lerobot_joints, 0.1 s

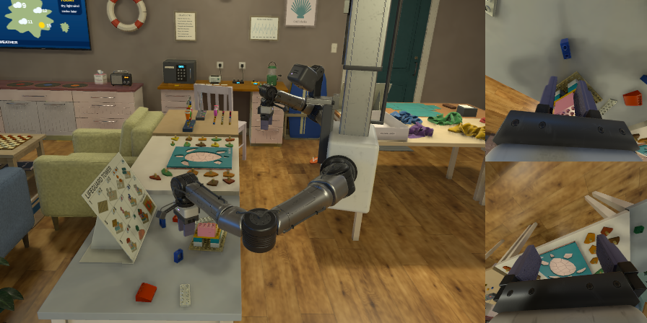R joints 107 74 -82 110 -77 111 -141, 420 -420 292, 0 0 -100, 0 100 0, 94. L joints 72 59 -66 94 82 -99 -100, 539 397 113, 0 0 -100, 74 -67 0, 31. Torso joints 280. Base. Camera 65 1511 832, 22 -91 -36, -97 -25 2
{"right_j1.pos": 106.9, "right_j2.pos": 73.9, "right_j3.pos": -81.8, "right_j4.pos": 109.9, "right_j5.pos": -76.5, "right_j6.pos": 111.1, "right_j7.pos": -141.0, "right_grip.pos": 100, "left_j1.pos": 71.8, "left_j2.pos": 59.3, "left_j3.pos": -66.1, "left_j4.pos": 93.7, "left_j5.pos": 81.6, "left_j6.pos": -98.5, "left_j7.pos": -100.3, "left_grip.pos": 33, "t1.pos": 279.9, "forward.pos": 0.0, "left.pos": 0.0, "turn_left.pos": 0.0}

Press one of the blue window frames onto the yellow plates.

{"right_j1.pos": 106.9, "right_j2.pos": 73.9, "right_j3.pos": -81.8, "right_j4.pos": 109.9, "right_j5.pos": -76.5, "right_j6.pos": 111.1, "right_j7.pos": -141.1, "right_grip.pos": 100, "left_j1.pos": 69.8, "left_j2.pos": 58.7, "left_j3.pos": -66.0, "left_j4.pos": 87.7, "left_j5.pos": 79.6, "left_j6.pos": -95.9, "left_j7.pos": -92.3, "left_grip.pos": 33, "t1.pos": 279.9, "forward.pos": 0.0, "left.pos": 0.0, "turn_left.pos": 0.0}
